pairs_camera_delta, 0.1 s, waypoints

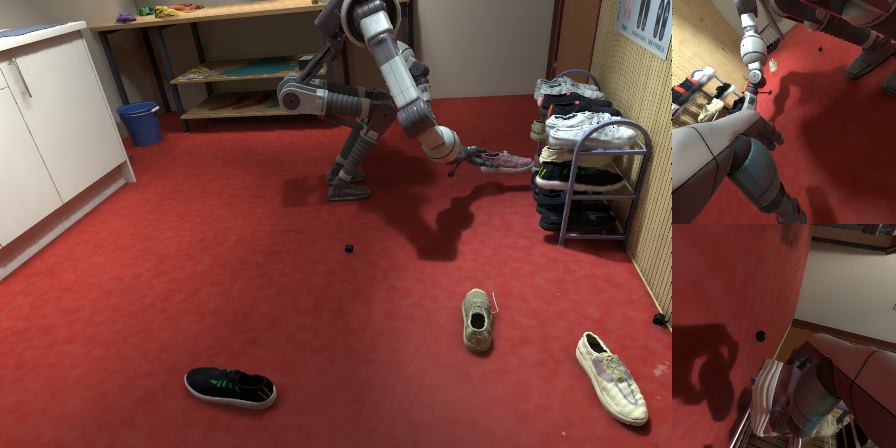R 742 -293 2210, 95 30 3, 14 -53 83, 57, tips 20 20 153, 30 97 154, 6 97 155. L 488 -583 2548, 21 83 51, -5 -51 86, 108, tips 22 6 154, 30 -122 155, 6 -122 154. Base. Camera 1109, -11 -85 -51

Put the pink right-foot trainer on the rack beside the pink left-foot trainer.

R: position x=+29 y=+0 z=-6 rotation rx=+0.1 ry=-1.4 rz=+3.5 grip=-14 thumb thumb_x=+2 thumb_y=+26 thumb_z=-5 index index_x=-1 index_y=-18 index_z=-3 middle middle_x=+0 middle_y=-8 middle_z=-3 | L: position x=-1 y=+0 z=+0 grip=-1 index index_x=+0 index_y=+0 index_z=+0 middle middle_x=+0 middle_y=+0 middle_z=+0 | base forward=+0 left=+0 turn_left=+0.0
